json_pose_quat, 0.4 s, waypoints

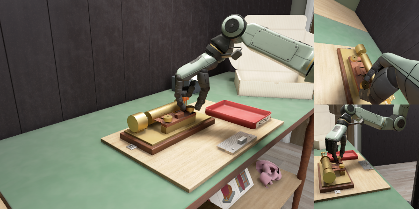R 512 294 97, 0 0 -100, 49 87 0, 13, tips 20 33 148, 20 78 150, 8 52 90, -13 49 80. Camera -153 732 386, 85 -41 -34, -44 -90 0
{"arm": {"position": [0.512, 0.294, 0.097], "rotation": [0.000, 0.252, 0.968, 0.000], "gripper": 0.013, "thumb": [0.020, 0.033, 0.148], "index": [0.020, 0.078, 0.150], "middle": [0.008, 0.052, 0.090], "ring": [-0.013, 0.049, 0.080]}}

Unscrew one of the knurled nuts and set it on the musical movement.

{"arm": {"position": [0.512, 0.294, 0.096], "gripper": 0.000, "thumb": [0.021, 0.042, 0.147], "index": [0.022, 0.067, 0.147], "middle": [0.008, 0.051, 0.086], "ring": [-0.013, 0.049, 0.076]}}
